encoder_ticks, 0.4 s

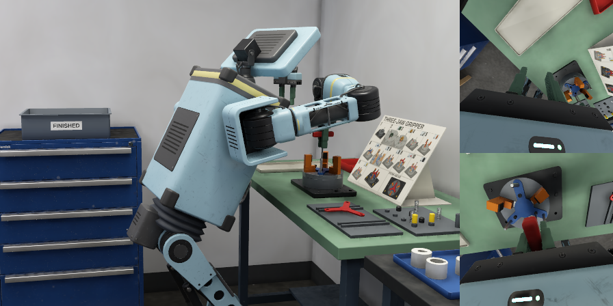R joints 129 12 -85 99 -77 95 -86, 429 13 178, 0 0 -100, -11 -99 0, 17. L joints 148 59 -91 97 110 -114 -109, 455 359 306, 0 0 -100, 49 -87 0, 38. Torso joints 406. Base. Camera -628 -1768 487, 36 92 -17, 93 -36 1
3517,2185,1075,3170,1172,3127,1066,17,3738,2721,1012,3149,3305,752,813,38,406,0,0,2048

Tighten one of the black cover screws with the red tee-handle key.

3482,2176,1115,3163,1144,3169,505,0,3738,2721,1012,3149,3305,752,813,38,406,0,0,2048
